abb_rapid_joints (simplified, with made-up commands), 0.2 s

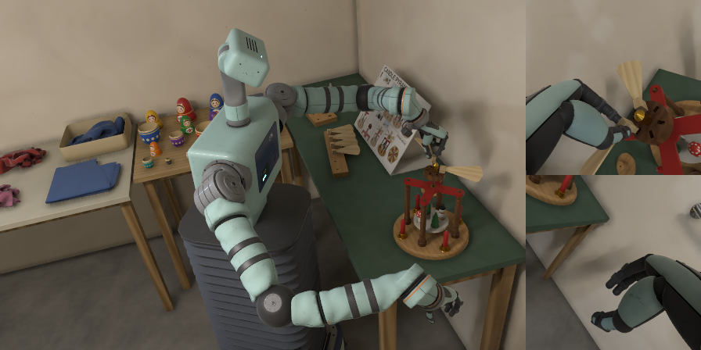R joints 45 50 -28 80 96 -76 -3, 574 -273 942, -1 0 -100, 72 70 0, 35, tips 12 15 104, 18 63 106, 4 63 105. L joints 68 47 -40 106 96 -133 118, 531 173 1094, -5 1 -100, -96 -26 5, 1, tips 15 -28 104, 14 -47 106, 6 -38 53. Torso joints 297. Base. Camera 548 -1029 1897, -35 74 -57, 93 32 -16
T_ROB_R: MoveAbsJ [44.6,50.1,-28.2,79.6,96.4,-76.4,-2.5], v10, fine, tool0;
T_ROB_R: g_MoveTo 35.5;
T_ROB_R: Set_thumb [12.5,15.0,104.3];
T_ROB_R: Set_index [18.3,63.1,105.7];
T_ROB_R: Set_middle [3.8,63.0,105.1];
T_ROB_L: MoveAbsJ [67.5,46.8,-40.4,105.9,95.6,-133.2,117.7], v10, fine, tool0;
T_ROB_L: g_MoveTo 1.3;
T_ROB_L: Set_thumb [15.0,-28.2,104.1];
T_ROB_L: Set_index [13.6,-46.6,105.8];
T_ROB_L: Set_middle [5.6,-37.6,52.5];
Set_torso [297.4];
Set_base [0.0,0.0,0.0];

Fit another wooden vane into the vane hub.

T_ROB_R: g_MoveTo 35.1;
T_ROB_R: Set_thumb [12.5,15.1,104.3];
T_ROB_R: Set_index [18.2,63.1,105.6];
T_ROB_R: Set_middle [3.8,63.1,105.0];
T_ROB_L: MoveAbsJ [67.4,47.0,-41.0,106.6,94.9,-133.4,119.6], v20, fine, tool0;
T_ROB_L: g_MoveTo 0.0;
T_ROB_L: Set_thumb [15.1,-48.3,96.1];
T_ROB_L: Set_index [17.4,-24.8,95.1];
T_ROB_L: Set_middle [5.6,-37.7,52.4];
